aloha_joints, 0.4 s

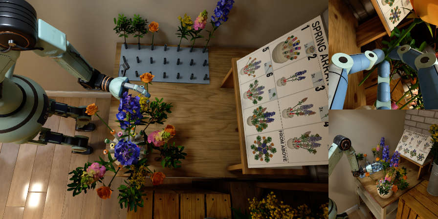R joints -11 29 132 29 -88 50, 550 -17 199, 94 -33 9, -32 -77 55, 9, tips 0 -7 144, 12 8 148, -13 8 148. Torso joints 204. Base. Camera 589 -324 955, 4 32 -95, 100 1 4
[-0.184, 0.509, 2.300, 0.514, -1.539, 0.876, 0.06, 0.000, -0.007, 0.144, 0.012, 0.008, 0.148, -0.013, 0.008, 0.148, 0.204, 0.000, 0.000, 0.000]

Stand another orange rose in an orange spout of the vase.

[-0.232, 0.520, 2.311, 0.788, -1.650, 0.818, 0.00, 0.000, 0.002, 0.139, 0.009, 0.001, 0.145, -0.012, 0.003, 0.146, 0.204, 0.000, 0.000, 0.000]
